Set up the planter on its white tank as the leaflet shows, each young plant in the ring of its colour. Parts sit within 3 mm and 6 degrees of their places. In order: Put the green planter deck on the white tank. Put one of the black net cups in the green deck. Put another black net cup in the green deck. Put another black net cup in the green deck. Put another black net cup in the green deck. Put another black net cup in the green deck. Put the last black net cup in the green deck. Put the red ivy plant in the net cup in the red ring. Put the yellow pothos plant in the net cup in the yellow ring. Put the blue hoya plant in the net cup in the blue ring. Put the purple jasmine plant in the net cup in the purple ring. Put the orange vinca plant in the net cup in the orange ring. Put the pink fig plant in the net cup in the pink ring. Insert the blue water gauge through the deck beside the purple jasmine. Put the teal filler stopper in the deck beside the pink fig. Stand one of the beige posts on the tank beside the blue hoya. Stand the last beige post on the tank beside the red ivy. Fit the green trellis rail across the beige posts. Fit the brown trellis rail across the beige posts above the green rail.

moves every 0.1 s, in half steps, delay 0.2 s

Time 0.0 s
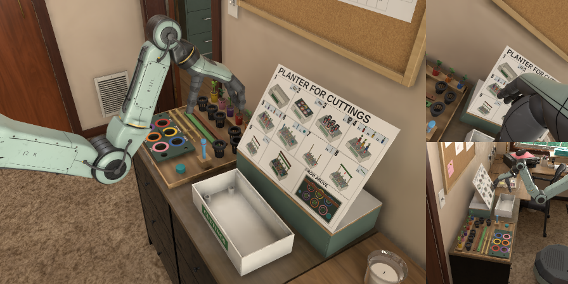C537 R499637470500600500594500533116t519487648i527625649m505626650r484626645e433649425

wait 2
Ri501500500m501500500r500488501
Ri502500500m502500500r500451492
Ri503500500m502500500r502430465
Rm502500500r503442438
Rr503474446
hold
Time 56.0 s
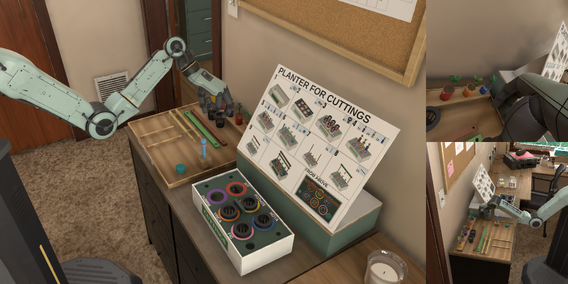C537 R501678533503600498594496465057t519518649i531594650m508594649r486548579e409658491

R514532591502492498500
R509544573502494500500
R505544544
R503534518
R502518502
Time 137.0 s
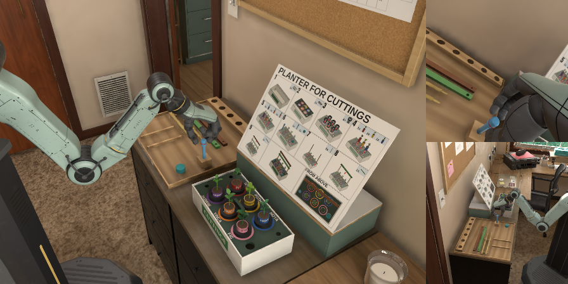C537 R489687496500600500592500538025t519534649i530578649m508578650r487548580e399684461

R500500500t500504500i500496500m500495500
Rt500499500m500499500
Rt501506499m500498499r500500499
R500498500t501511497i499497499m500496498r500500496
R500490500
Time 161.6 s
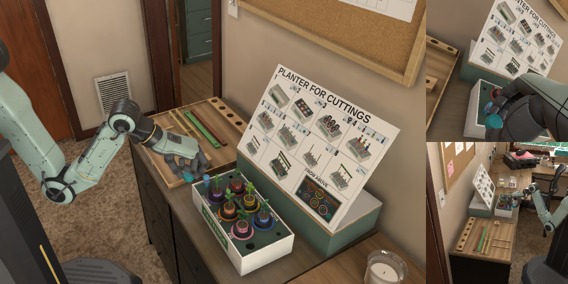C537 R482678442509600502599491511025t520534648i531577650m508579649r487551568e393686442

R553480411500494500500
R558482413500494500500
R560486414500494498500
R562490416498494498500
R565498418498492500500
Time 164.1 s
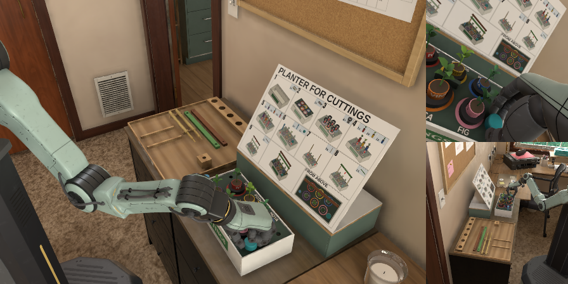C537 R522692396505600502595494530026t519534649i531577650m508579650r487551568e420667418

Ri500501500m500501500
Rt500497500i500503500m500503500
Rt500494500i500507500m500505500r500499503
Ri500506500r500499506
Rm500502500r500498507
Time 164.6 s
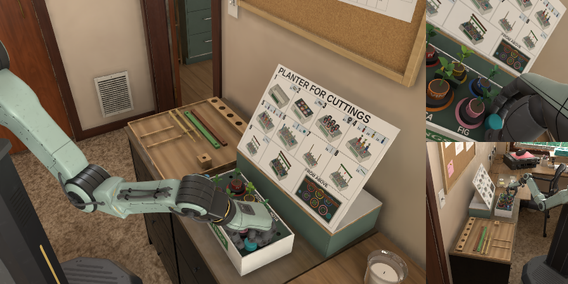C537 R522692396505600501595494530032t519531649i531580650m508582650r487550568e420667418

R500494500r500499507
R500476500r500499506
R499452504t500503500i500496500m500497500r500500504
R498432514t500507500i500493500m500494500
R495422531500498502500t500510500i500490500m500491500
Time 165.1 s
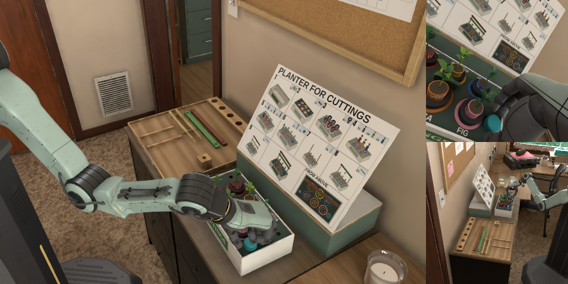C537 R522688396506600501595494530040t519527649i531585650m508585650r487548578e421665418

R488426554500496502500t500510500i500494500m500490500
R481444576t500503500i500494500m500495500
R475466593500496500500t500503500m500496500
R470484599t500501499i500498499m500499499
R469494602502496502500t501506499i499497499m500497499r500500498
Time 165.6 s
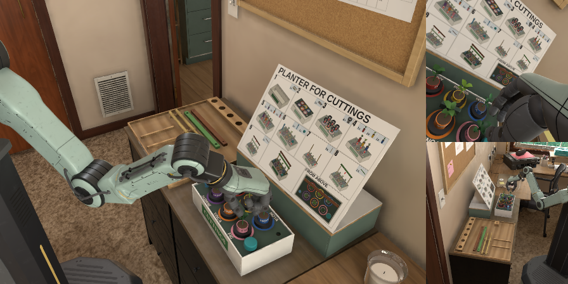C537 R518671410506600501595494532018t519537649i531574650m508574650r487548579e423666424

R469502602502494502500t500501500i500499500m500499500r500500501
R469506602i500499500r500500501
R469510602500496502500t500505499i500497499m500497499r500500498
R468514600500496500500t500500501i500501500m500501500r500501500
R468518598502496500500r500500501
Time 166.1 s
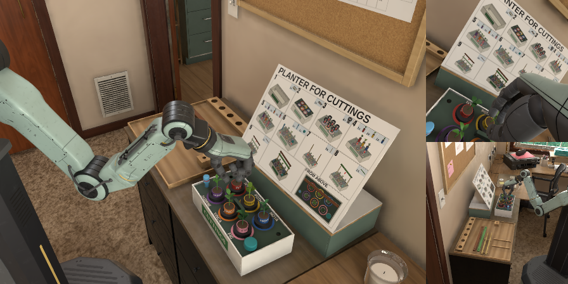C537 R510670438506600501593494535013t520540648i531571650m508571650r487548580e418673437

R470522597502496502500i500502501m500502501
R472524597500494500500t500499500
R474528597
R474530597502496500500
R472530597502496500500
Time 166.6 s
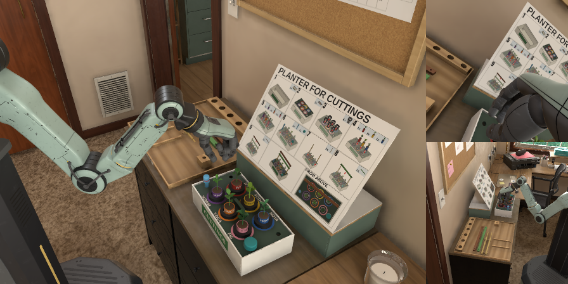C537 R501676465506600501592494539013t520540649i531572650m508572650r487548580e408680450

R472528597500496500500
R474528597500496500500
R474530597502496500500
R474530597502496500500
R472528597502494500500
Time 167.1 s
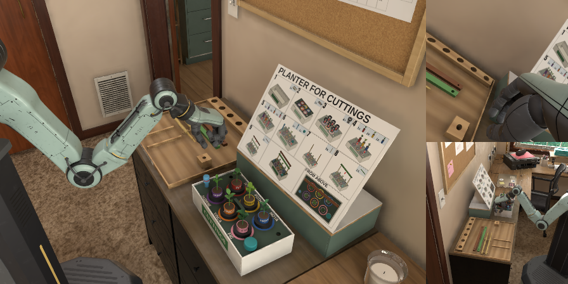C537 R494684492506600502590494542013t520540649i531572650m508572650r487548580e400684460

R472528597
R474528597502496500500
R474530597502496500500
R474528595500496500500
R475526589500496498500
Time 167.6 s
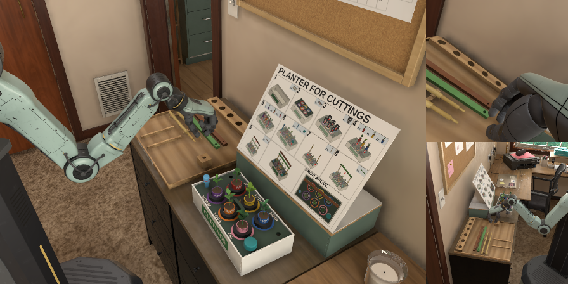C537 R486692519506600503589494546013t520540649i531572650m508572650r487548580e394685468

R479522576502496498500
R486516555
R493508531
R496504513
hold
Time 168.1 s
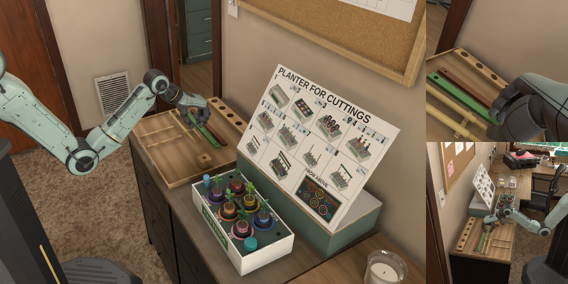C537 R480698539506600502587493548013t520540649i531572650m508572650r487548580e392684474

hold
hold
R502520498
R502540498
R500544498
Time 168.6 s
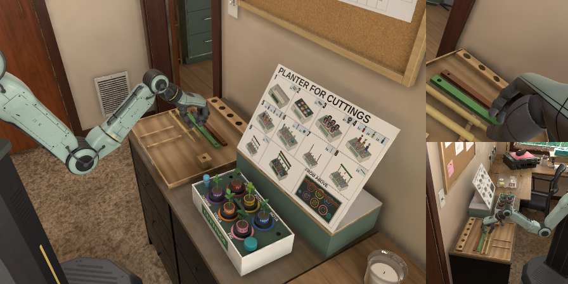C537 R480699540507600503587493548013t520540649i531572650m508572650r487548580e391684473

R500536498t500502500i500498500m500498500
R500524498t500506500i500494500m500495500
Rm500495500
R500502500t500505500i500500499m500501500
Rt500503498i499497498m500499499r500500499
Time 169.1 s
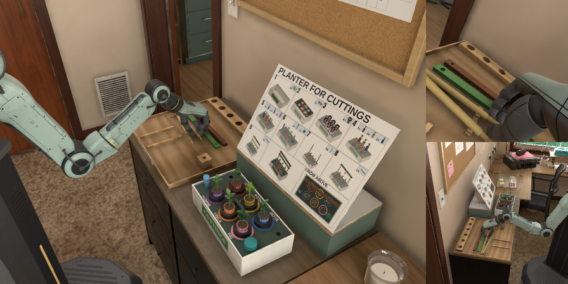C537 R480708539506600503587493548007t520543649i531569651m508569650r487548580e389686471

Rt501508497i499494498m500496498r500500497
Rt501512496i499491498m499492497r500500496
Rt501509497i499494498m500495498r500500498
Rt500503499i499499499m500500499r500500501
Rt500499500i500501499m500502500r500500503
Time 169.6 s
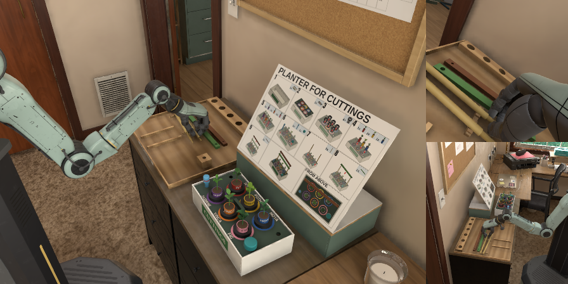C537 R480708539506600503587493548004t520545648i531568650m508567649r487548577e389686471

Rt500499500i500502500m500502500
Rt500499500m500502501
Rt500499500i500502500m500502500
Rt500498500m500502500
Rm500501500
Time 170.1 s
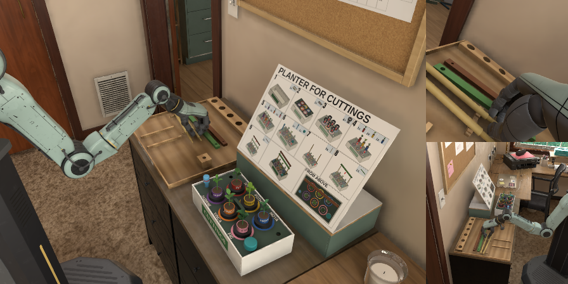C537 R480708539506600503587493548008t520543648i531571650m508570650r487548579e389686471

Rt500498500i500499500
Ri500499500
hold
hold
hold
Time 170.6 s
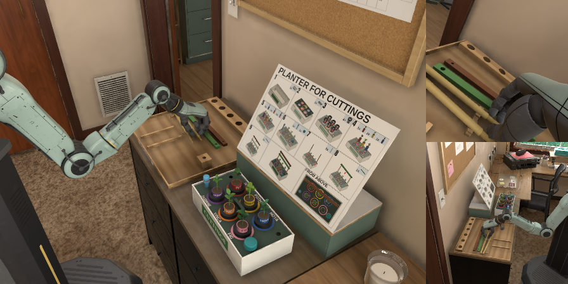C537 R480708539506600503587493548011t519541648i531571650m508571650r487548579e389686471

R500502500t500501500i500499500m500499500
R500504500t500504500i500496500m500496500
Ri500496500m500496500
Rt500504500i499500500m500496500
Rt500501500i499499500m500500501
Rt501505498i499496499m500498499r500500499
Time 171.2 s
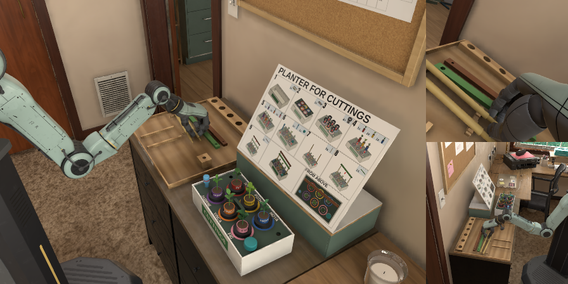C537 R480709539506600503587493548007t519543649i531569650m508568650r487548579e389686471

Rt501510496i499493498m500495497r500500497
R500498500t501514495i499492497m499494496r500500496
R500486500
R500470498m499495498r500500497
R506464485498498498500i499494498r500500497
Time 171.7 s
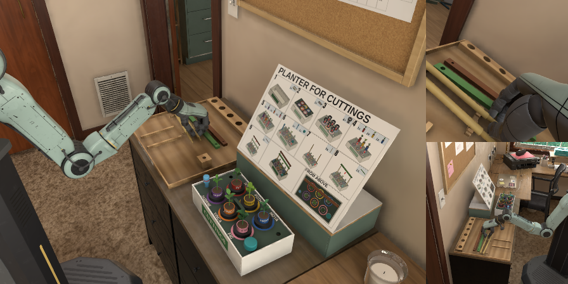C537 R480708539506600503587493548004t519545648i531568650m508567649r487548576e389686471

R515462467493498497500r500500497
R524450446489500494500r500501497
R530438433487500492500
R532432427487498492500r500501497
R533428422484498490500
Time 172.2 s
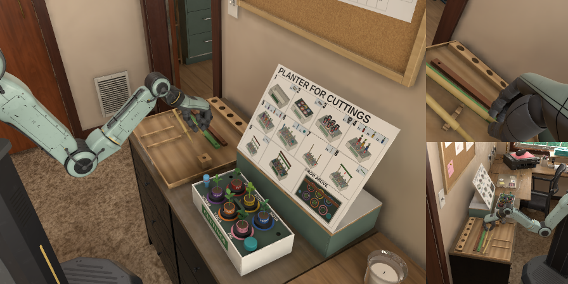C537 R485695528511599496587492549004t519545648i531568650m508568649r487549571e393684471

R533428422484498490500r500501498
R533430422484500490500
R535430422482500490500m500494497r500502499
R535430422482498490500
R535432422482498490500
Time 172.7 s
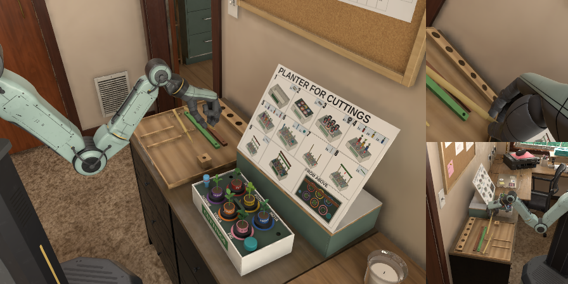C537 R495675506521596483585491552004t519545648i531568650m508568649r487551568e403680470

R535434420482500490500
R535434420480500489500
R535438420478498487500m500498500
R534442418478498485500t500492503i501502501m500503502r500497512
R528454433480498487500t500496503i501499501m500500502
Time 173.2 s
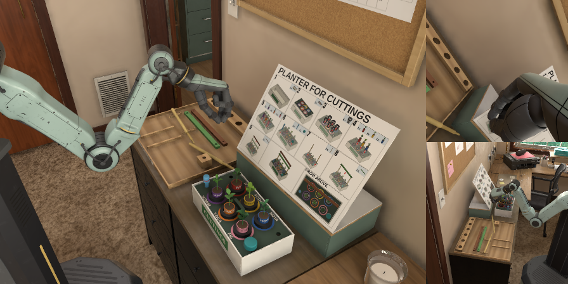C537 R506657483531589467583491555000t520552646i530564649m508564648r487552568e415674466

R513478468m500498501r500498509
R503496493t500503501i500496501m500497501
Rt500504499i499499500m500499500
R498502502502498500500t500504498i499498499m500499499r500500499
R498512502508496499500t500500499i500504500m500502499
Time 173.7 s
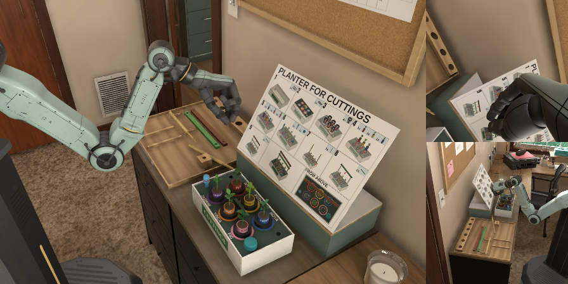C537 R510651474537584460582491557000t520549649i531563651m508563650r487548580e418673464

R497526505514492498500t500493500i500507500m500507500r499500500
R493542509522488497500t500490501i501509501m500509501r500500501
R492556511528484498500i500506500
R492562513532480497500
R492564513534480495500
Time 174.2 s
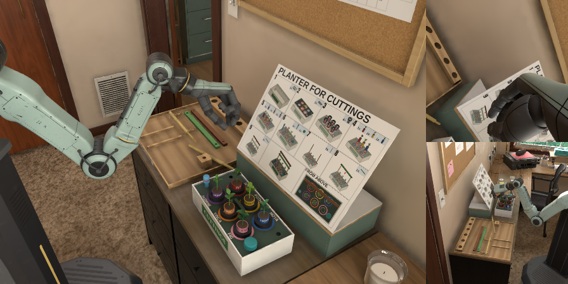C537 R509660477541588477576481562012t519541649i531572650m508571650r487548580e410679458

R492566513534480495500
R492568513534480497500
R492572513536480497500
R492578511534482497500
R494586511532484495500
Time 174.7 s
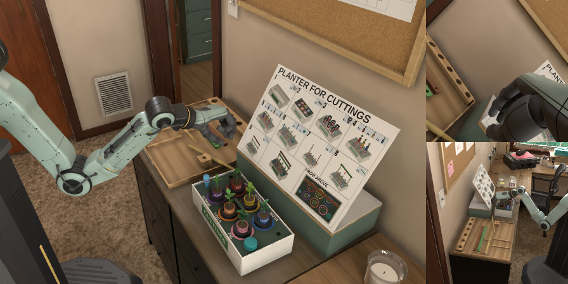C537 R507678483544589514563458565014t519540649i531572650m508572650r487549580e394686450

R495584509526486496500
R497566505516492498500
R498542502508496499500
R498520502
hold
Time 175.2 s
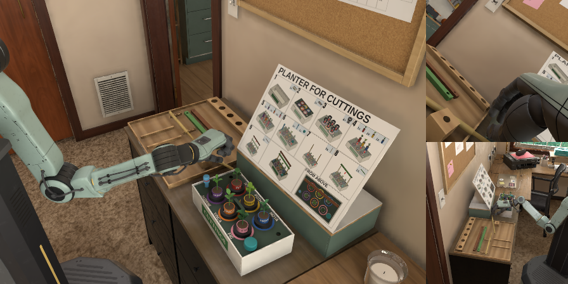C537 R505696486544583535555444562014t519540649i531572650m508572650r487549580e385689448

hold
R504512499
R506526501
R509534503
R509538505
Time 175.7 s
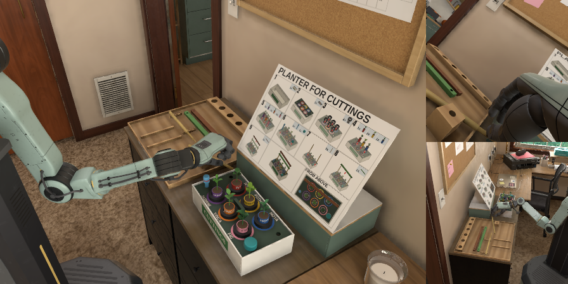C537 R506700486544583536555444562014t519540649i531572650m508572650r487549580e385689448

R509530505
R507520505t500503500i500498500m500498500
R505512503t500506500i500495500m500494500
Rt500506500i500494500
Rt500505500i500494500m500494500
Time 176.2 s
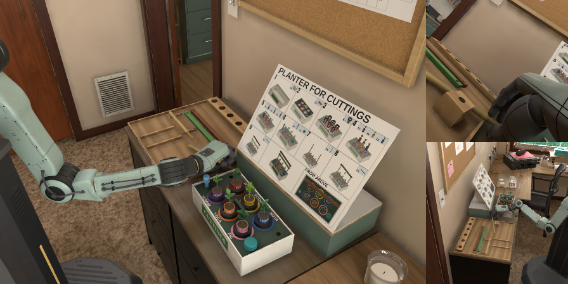C537 R508707487544583536555444562009t519543649i531570650m508570650r487549580e385689448

R498500500t500504499i500498499m500498499
Rt501510496i499496498m500496497r500500498
Rt502515494i498494497m500494496r500500496
R500498500i498493497
R500490500r500500496
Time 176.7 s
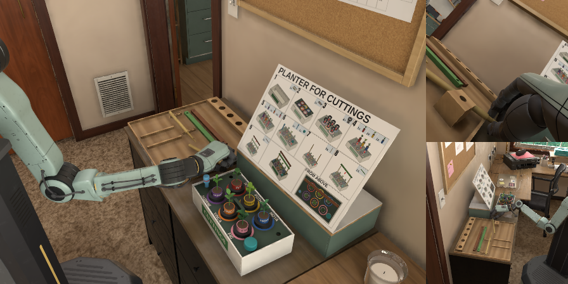C537 R508707487544583535555444562005t520545649i531568650m508568650r487549578e385689448

R500478500r500500497
R500470500r500500497
R500466498r500501497
R500460486493502497500
R502450473485506494500r500501497
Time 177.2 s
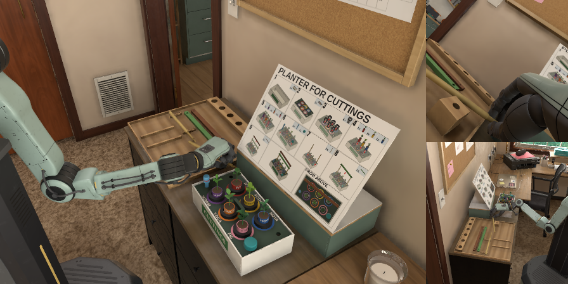C537 R508701487544583535555444562004t520545648i530568650m509567650r487549572e386689448

R502432459476508491500
R503416449472512488500r500501497
R502408445470512486500
R504408443468512487500
R504408443466514487500r499501499
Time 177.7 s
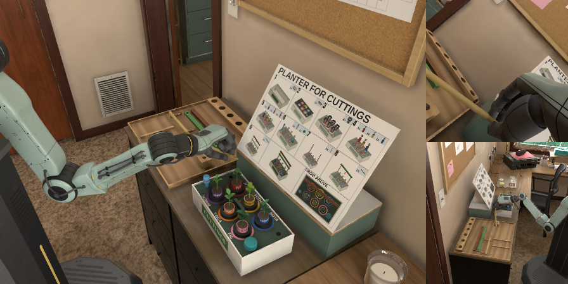C537 R509682474554583513556453568004t520545648i530568650m509567650r487551568e389688448

R506408443466514487500
R508412442466514487500
R511416440466514487500
R515420441465512485500
R519426440465512485500
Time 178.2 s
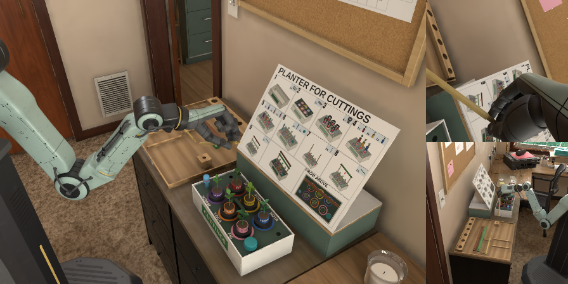C537 R511657457564574480560468574004t520545648i530568650m509567650r486552567e400684447

R523432440466514487500
R525436440466514487500
R529444439465514485500
R536450440465514485500
R540452440465514485500
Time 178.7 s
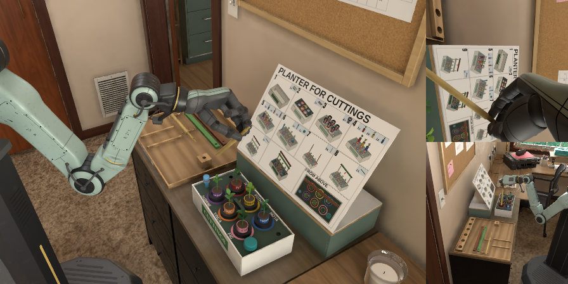C537 R518638439569554451565483574004t520545648i530568650m509567650r486552567e411678446

R543458439465514485500
R545462437465514485500
R547466436465512485500
R547470436465512485500
R545484439468512487500
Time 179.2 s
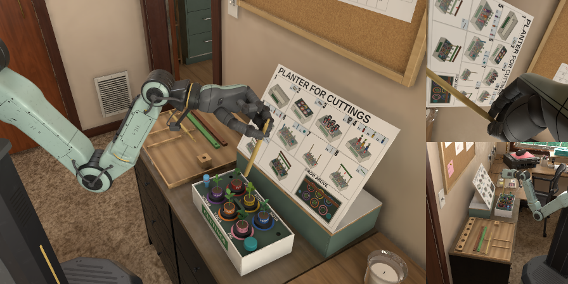C537 R531625420567525430573497568004t520545648i530568650m509567650r486552567e418674444

R539510448472510488500
R529542461478508489500
R517572477485504492500
R509588491
R502576498498500498500
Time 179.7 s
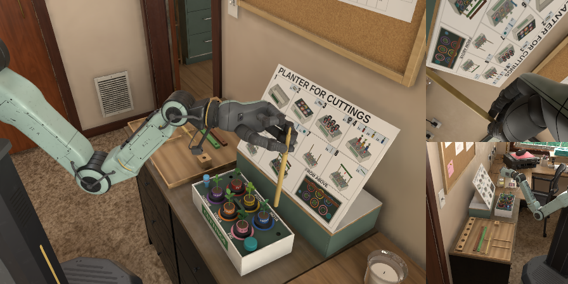C537 R540630407561502421579504561004t520545648i530568650m509567650r486552567e414676443

R500552500
R500526500
hold
hold
hold
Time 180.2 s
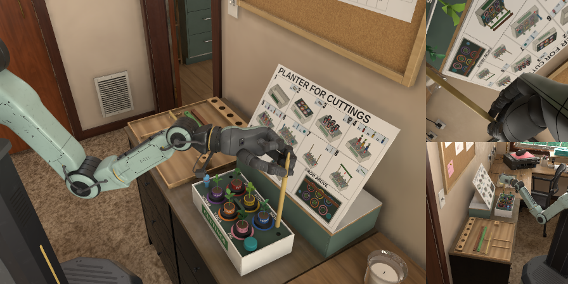C537 R540642407561500421579504561004t520545648i530568650m509567650r486552567e408680443

R498510500500500498500
R498522500499500496500
R498530498499500496500
R496528499499500496500
R498520498
R500508500
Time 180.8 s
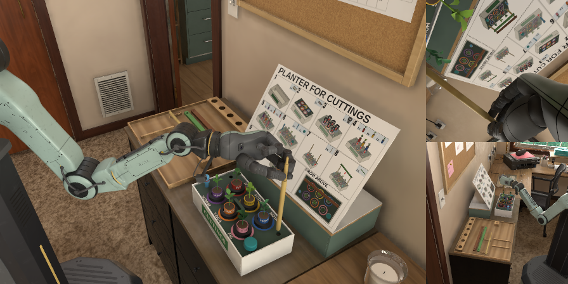C537 R540647407561499421579502561004t520545648i530568650m509567650r486552567e405682444

R500508500t501514496i499494498m499493497
R500514500
hold
hold
hold
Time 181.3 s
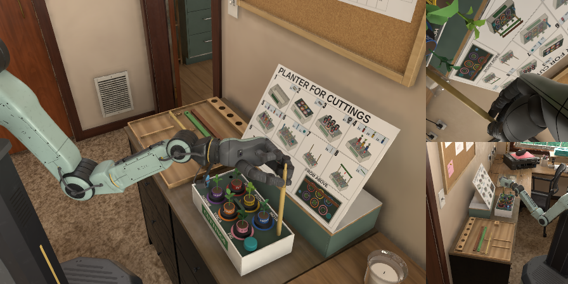C537 R540650407561498421579502561004t520545649i530568650m508567650r486552567e403682444

R498516502
R500534502
R500544500
R500542500
R500534500
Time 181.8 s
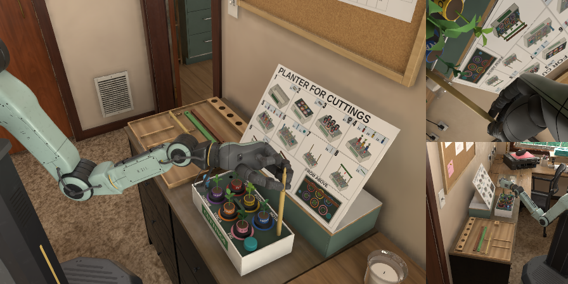C537 R540655407561498421579502561004t519545649i530568650m508567650r486552567e401683444

R498524500
R498512500
R500504500
hold
hold
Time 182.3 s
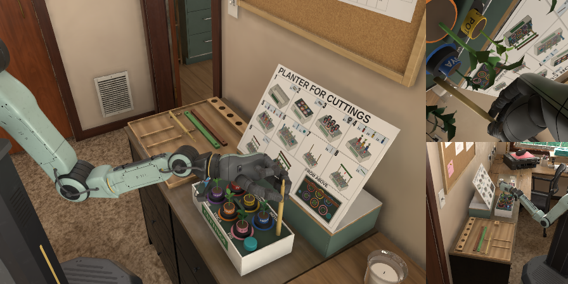C537 R540662407561498421579502561004t519545649i530568650m508568650r486552567e399684444

R500512500
R500524500t501510497i500496499m499495498
R498520500t500504499i500499499m500498499
R500506500t500499500i499500500m501500500
R500502500i499501500m500501500
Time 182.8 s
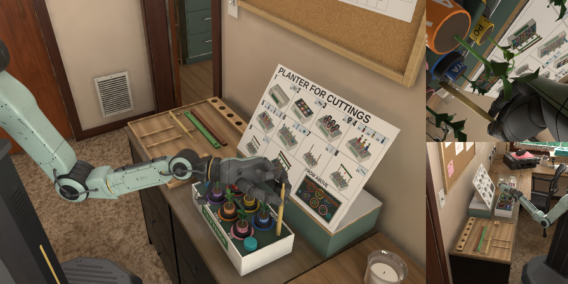C537 R540666407561498421579502561005t519544649i531568650m508568650r486552567e399684444

Rt500499500i500501500
Ri500501500m500501500
Rt500497500i500503500m500503500
Rt500493500i500506500m500507500r500499503
Ri500506500r500499506
Rr501499506
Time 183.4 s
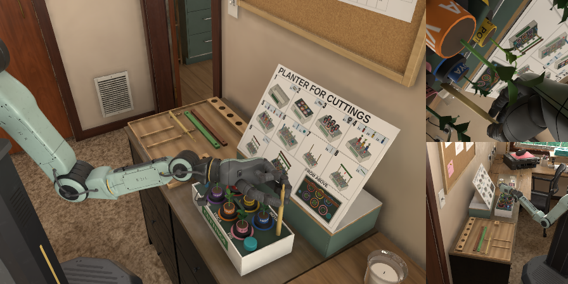C537 R540666407561498421579502561014t519540649i530573650m508572650r486551568e399684444

Rr501499507
R493500507r500499506
R480500525r500498505
R468500545502500502500t500504500i500497500m500496500r500499503
R466502560509502507500t501503499i500499499m500498499
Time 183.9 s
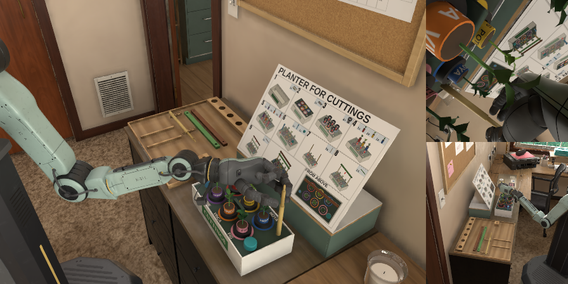C537 R538666409561498421579502561022t519536649i530577650m508576650r486549578e397685445

R466506570518502511500t501507498i500497499m500496498r500500499
R462510583527502516500t500502500i500498500m500499500r500500501
R455510592531504518500t500502500i500499500m500499500r500500499
R452510596531504520500t500506498i500498499m500497499r500500497
R454510598531504520500t500499500i500501500m500499500r500500501
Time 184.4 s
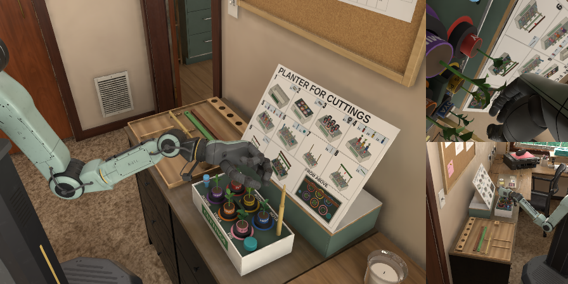C537 R527669430559520422580500560013t520541648i530573650m508573650r487548580e391687451

R456510598531504520500t500498501r500500501
R456510596531504520500t500502500i500499500m500499500r500501500
R454510598532504522500t501510497i500496499m500496498r500500496
R454512598532504522500t500498501i500499501m500501501r500500501
R456512596531504520500m500503501
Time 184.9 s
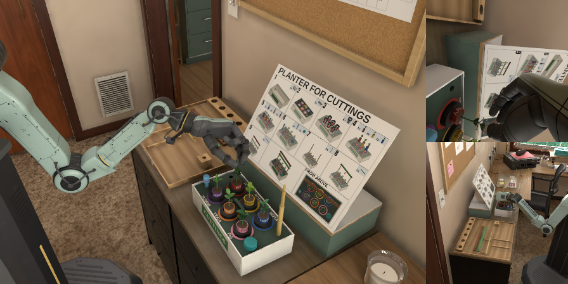C537 R513673457550552430582498557006t520546647i530572649m508570649r487549578e391687458

R458512595531504520500t499493502
R456512596532502522500m500501500
R456514596532502522500
R456514596534504521500
R458516595534504521500
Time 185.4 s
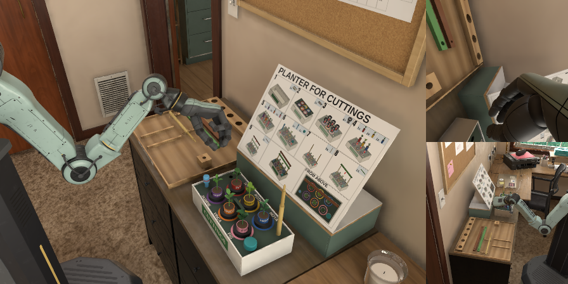C537 R500678483536577448584497554013t519541649i530572650m508572650r487549580e394685466

R458518595531502520500
R457520593531502520500
R455522592531504520500
R457526591531504520500
R459530591531502520500
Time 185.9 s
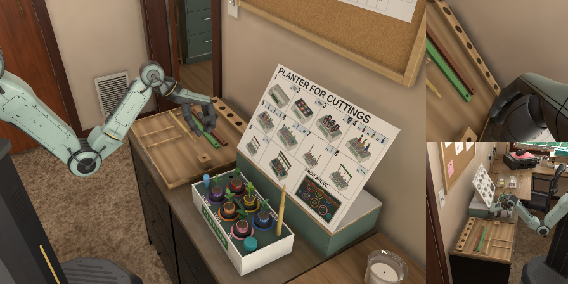C537 R486684510519594472586498551013t519540649i530572650m508572650r487549580e395683472

R460536587531502520500
R463542580527502518500
R469546565522502513500
R480542539515500508500
R490532518509500505500
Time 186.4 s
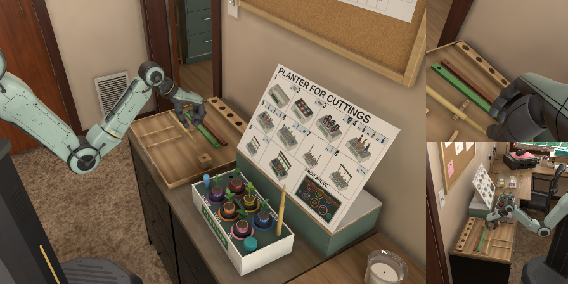C537 R475695533502600496588500548013t519540649i530572650m508572650r487549580e392684474

R499514504
R500504500
hold
hold
R504520499
R506542499500498498500
